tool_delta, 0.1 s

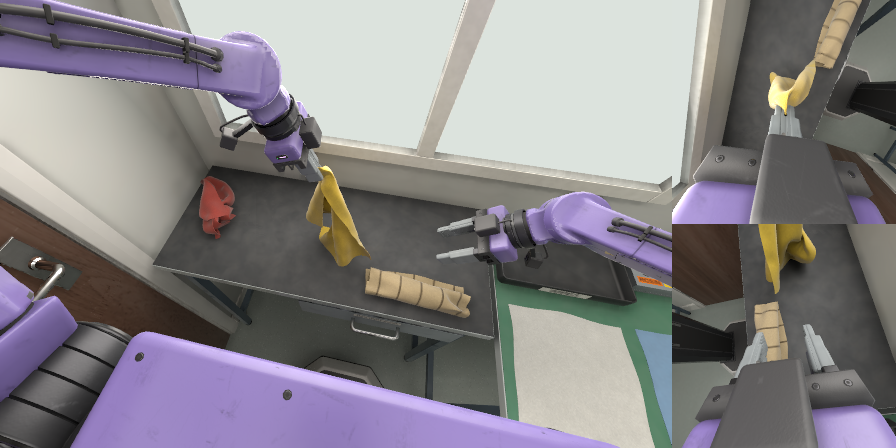R 229 516 270, -68 71 15, 22 0 98, 53. L -41 388 353, 32 94 8, -7 11 -99, 2. Base. Head 12 58. Camera 1477, 0 85 53, 100 0 0

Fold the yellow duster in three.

R507502505500506500502 L520497470500501505498 B500500500
